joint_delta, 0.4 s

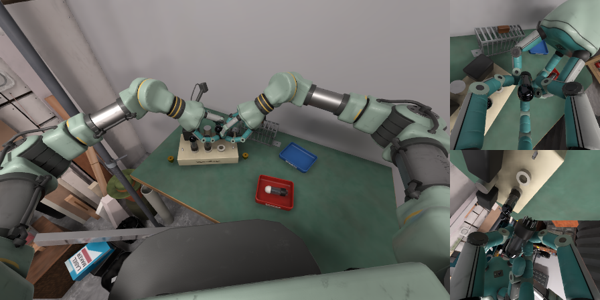R joints 78 40 -81 95 -87 66 27, 518 -51 183, 0 71 -71, -100 0 0, 20, tips 0 -28 146, 11 9 142, -6 10 143. L joints 72 29 -70 97 -104 66 -73, 527 -34 202, 8 -75 -65, -44 -61 65, 42, tips 0 28 146, 26 -15 147, -25 -15 147. Torso joints 437. Base. Head -6 50. Camera 95 -3 608, 64 -7 -77, -11 -99 0

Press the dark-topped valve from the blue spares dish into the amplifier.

R500499500492503503493485t500515494i498495498m504487495 L500495498493500500497484t500491500i492505500m507504500 B500500500
